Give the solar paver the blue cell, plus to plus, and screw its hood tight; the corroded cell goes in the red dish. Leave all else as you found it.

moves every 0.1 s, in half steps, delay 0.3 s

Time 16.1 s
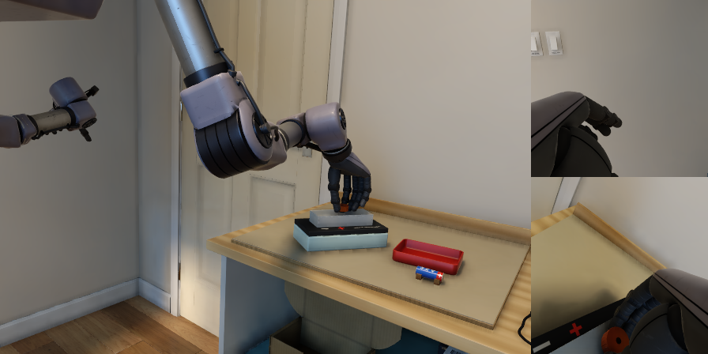C512 R544566489500600499561501580021t514529624i522565625m505565625r488559622l469561610e488520399 L349540577509578562587524456096t515512623i526395624m505394625r484394622l460398603e346528459

R500500500501382502500
R502500499501380502500
R502498499501376502500
R502500499501376502500
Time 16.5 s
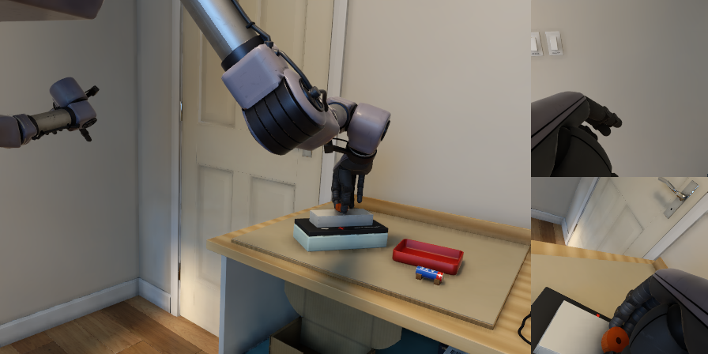C512 R544566489501600499481501598021t515529624i522565625m505565625r488559622l469561610e505509399 L349540577509578562587524456096t515512623i526395624m505394625r484394622l460398603e346528459

R500500500499386503500
R500498500498396501500
R498498501498412501500t501509498i500494499m500496499
R498498501498438501500t500501500i500499500m500499500
